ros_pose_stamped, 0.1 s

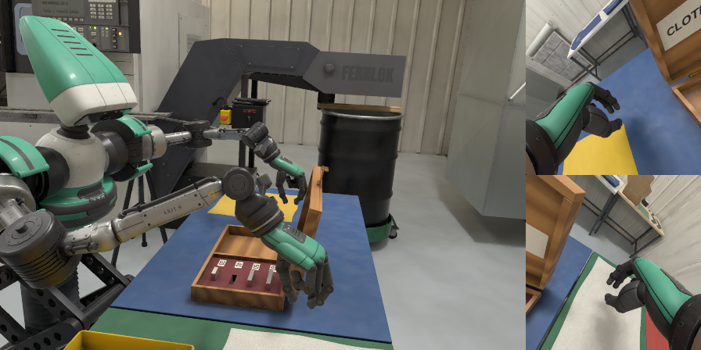R 730 -224 960, 5 1 -100, 100 9 5, 17, tips 15 31 124, 24 62 125, 6 63 125, -10 40 66, -22 39 59. L 571 335 934, 6 2 -100, -96 -26 -7, 17, tips 15 -31 124, 24 -62 125, 6 -63 125, -10 -40 66, -21 -39 59. Base. Camera 843 -850 1344, -28 92 -27, 95 31 5
right_pose: {position: {x: 0.7297, y: -0.2239, z: 0.9604}, orientation: {x: 0.675, y: 0.737, z: 0.019, w: 0.014}}
right_gripper: {position: 0.0167}
right_thumb: {thumb_x: 0.0148, thumb_y: 0.0310, thumb_z: 0.1240}
right_index: {index_x: 0.0239, index_y: 0.0622, index_z: 0.1251}
right_middle: {middle_x: 0.0058, middle_y: 0.0631, middle_z: 0.1252}
right_ring: {ring_x: -0.0102, ring_y: 0.0402, ring_z: 0.0663}
right_little: {little_x: -0.0217, little_y: 0.0395, little_z: 0.0592}
left_pose: {position: {x: 0.5705, y: 0.3347, z: 0.9337}, orientation: {x: -0.794, y: 0.607, z: -0.020, w: 0.026}}
left_gripper: {position: 0.0167}
left_thumb: {thumb_x: 0.0151, thumb_y: -0.0309, thumb_z: 0.1242}
left_index: {index_x: 0.0236, index_y: -0.0624, index_z: 0.1254}
left_middle: {middle_x: 0.0061, middle_y: -0.0628, middle_z: 0.1254}
left_ring: {ring_x: -0.0099, ring_y: -0.0403, ring_z: 0.0663}
left_little: {little_x: -0.0212, little_y: -0.0391, little_z: 0.0594}
base: {forward: 0.0000, left: 0.0000, turn_left: 0.000}

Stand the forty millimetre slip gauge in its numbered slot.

right_pose: {position: {x: 0.7296, y: -0.2239, z: 0.9607}, orientation: {x: 0.675, y: 0.737, z: 0.018, w: 0.014}}
right_gripper: {position: 0.0163}
right_thumb: {thumb_x: 0.0147, thumb_y: 0.0312, thumb_z: 0.1240}
right_index: {index_x: 0.0239, index_y: 0.0623, index_z: 0.1251}
right_middle: {middle_x: 0.0066, middle_y: 0.0628, middle_z: 0.1248}
right_ring: {ring_x: -0.0102, ring_y: 0.0402, ring_z: 0.0656}
right_little: {little_x: -0.0218, little_y: 0.0396, little_z: 0.0587}
left_pose: {position: {x: 0.5759, y: 0.3868, z: 0.9302}, orientation: {x: -0.794, y: 0.608, z: -0.018, w: 0.029}}
left_gripper: {position: 0.0168}
left_thumb: {thumb_x: 0.0150, thumb_y: -0.0312, thumb_z: 0.1242}
left_index: {index_x: 0.0237, index_y: -0.0623, index_z: 0.1254}
left_middle: {middle_x: 0.0061, middle_y: -0.0623, middle_z: 0.1254}
left_ring: {ring_x: -0.0099, ring_y: -0.0404, ring_z: 0.0663}
left_little: {little_x: -0.0209, little_y: -0.0390, little_z: 0.0594}
base: {forward: 0.0001, left: -0.0001, turn_left: 0.000}
